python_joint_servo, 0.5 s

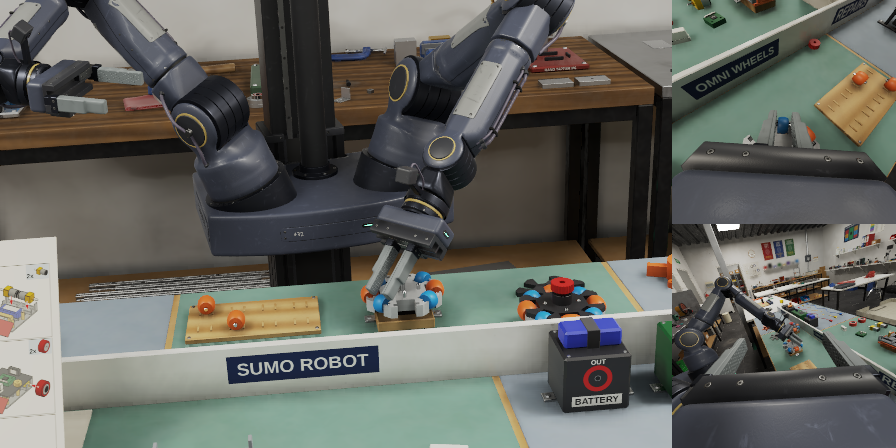R joints -42 -27 -85 104 42 90 74, 306 -362 340, 50 86 -7, 86 -51 -10, 110. L joints 8 50 27 104 39 -1 85, 550 -28 68, 44 -63 -64, -82 -58 0, 20. Torso joints 524. Base. Camera 1892 -384 717, -91 20 -37, 23 97 -5
right.servo_j([-0.730, -0.463, -1.476, 1.822, 0.725, 1.576, 1.289])
right.gripper.move(0.110)
left.servo_j([0.145, 0.878, 0.465, 1.814, 0.676, -0.014, 1.489])
left.gripper.move(0.020)
torso.move(0.524)
base.move(0.000, 0.000, 0.000)

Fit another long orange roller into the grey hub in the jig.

left.servo_j([-0.044, 0.873, 0.379, 1.763, 0.664, 0.163, 1.484])
left.gripper.move(0.033)
